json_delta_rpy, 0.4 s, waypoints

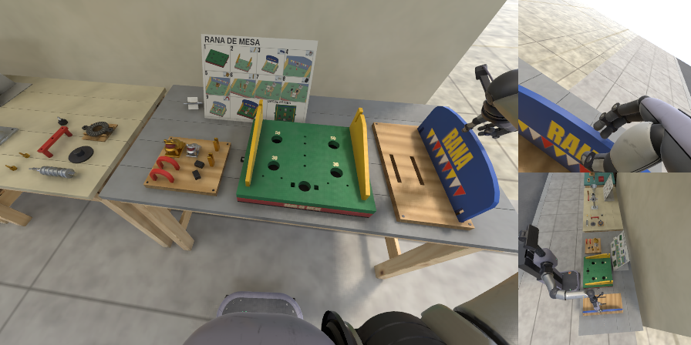R 549 -562 149, 37 -3 -93, -10 -99 -1, 26, tips 13 20 105, 20 59 105, 6 59 105, -9 34 55. Base. Camera 123 0 527, 58 2 -82, 3 -100 0

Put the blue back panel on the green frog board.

{"arm": {"position": {"x": 6.8, "y": -27.1, "z": -36.4}, "rotation": {"roll": -0.4, "pitch": 0.2, "yaw": 0.0}, "thumb": {"thumb_x": 0.2, "thumb_y": -0.8, "thumb_z": 0.0}, "index": {"index_x": 0.0, "index_y": 0.1, "index_z": 0.0}, "middle": {"middle_x": 0.0, "middle_y": 0.1, "middle_z": 0.0}, "ring": {"ring_x": 0.0, "ring_y": 0.0, "ring_z": -0.4}}, "base": {"forward": -0.1, "left": -0.1, "turn_left": 0.0}}
